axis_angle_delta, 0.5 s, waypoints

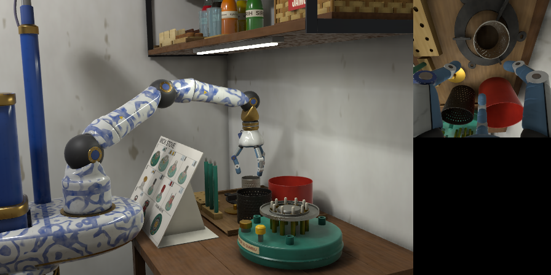R 667 109 136, 3 -2 -100, 85 -53 3, 88, tips 0 -52 147, 45 26 147, -45 26 147. Base. Camera -107 -1376 500, 37 92 -14, 93 -38 -3

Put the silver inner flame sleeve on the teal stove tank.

position: 2.4 5.9 -1.6; rotation: 0.54 -0.61 0.58 0.6; gripper: 8.7; thumb: 0.0 0.0 0.0; index: 0.0 0.0 0.0; middle: 0.0 0.0 0.0
base: 0.0 0.0 0.0
